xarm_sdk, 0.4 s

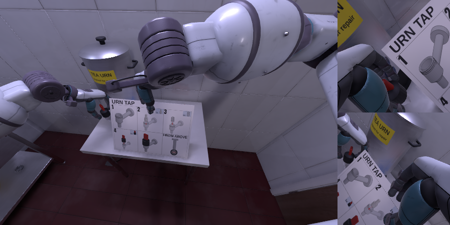R 521 29 334, 5 3 -100, 96 28 5, 36, tips 21 30 153, 33 86 154, 9 87 154. L 652 281 188, -1 1 -100, -84 55 1, 49, tips 21 -23 153, 34 -93 155, 9 -93 155. Base. Camera 201 -10 628, 67 -8 -74, -12 -99 0
right.set_servo_cartesian([521.2, 29.3, 334.3, 176.9, -0.7, 106.4])
right.set_gripper_position(259)
right.move_thumb(21.5, 29.7, 153.2)
right.move_index(33.4, 86.3, 154.4)
right.move_middle(9.3, 86.5, 154.4)
left.set_servo_cartesian([652.3, 281.0, 187.5, 179.4, 0.4, -123.1])
left.set_gripper_position(349)
left.move_thumb(21.4, -23.4, 153.2)
left.move_index(34.0, -92.7, 155.2)
left.move_middle(9.3, -92.6, 154.7)
base.move(0.0, 0.0, 0.0)

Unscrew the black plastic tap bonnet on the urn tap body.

right.set_servo_cartesian([520.8, 29.4, 334.8, 176.8, -0.7, 106.4])
right.set_gripper_position(262)
right.move_thumb(21.3, 29.4, 153.2)
right.move_index(33.2, 86.1, 154.7)
right.move_middle(9.3, 86.7, 154.5)
left.set_servo_cartesian([652.1, 279.8, 187.5, 179.6, -0.1, -123.6])
left.set_gripper_position(331)
left.move_thumb(21.7, -23.9, 153.2)
left.move_index(34.0, -89.7, 154.2)
left.move_middle(9.3, -90.6, 154.7)
base.move(-0.1, 0.2, 0.0)
